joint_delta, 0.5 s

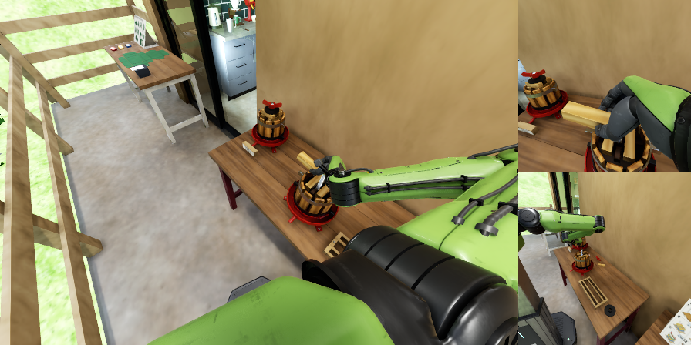R joints -41 90 142 -81 161, 400 -376 317, 60 12 -79, 30 -95 9, 22, tips 15 27 124, 23 64 126, 7 64 125, -10 43 55. Torso joints 839. Base. Head -23 53. Camera 117 -30 806, 56 -24 -79, -39 -92 0

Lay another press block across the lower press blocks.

R483377495482340485t502516496i499491497m500494498r500500500 E500500
